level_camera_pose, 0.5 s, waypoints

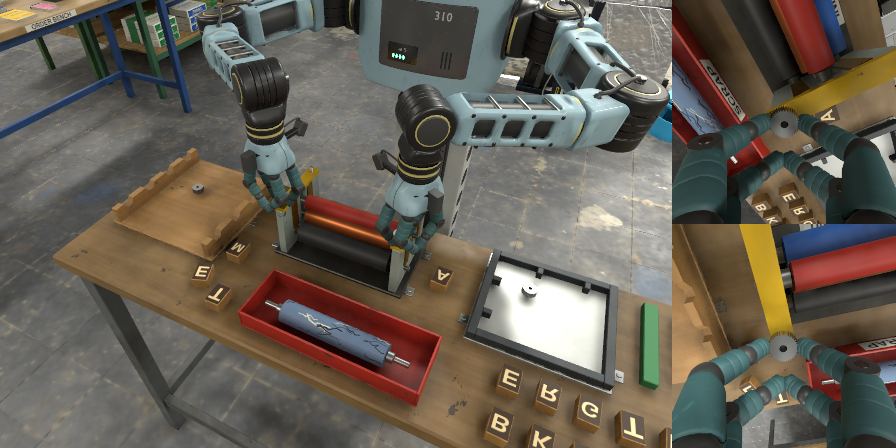R -115 508 620, 0 100 0, 78 0 -62, 20, tips 18 -18 131, 19 17 131, -19 6 127, -19 -6 127. L 113 508 517, 0 100 0, 81 0 58, 19, tips 19 18 131, 19 -18 131, -19 -6 127, -19 5 127. Base. Camera 1469, -1 67 74, 100 1 0
R471627405500600500578500438020t500500500i500500500m500500500r500500500 L528627379500600500581500558019t500500500i500500500m500500500r500500500 B500500500

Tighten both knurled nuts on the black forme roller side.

R474627404500600500600500499034t500491500i500509500m500514503r500486503 L530627382500600500530500595034t499509500i500492500m500487503r500514502
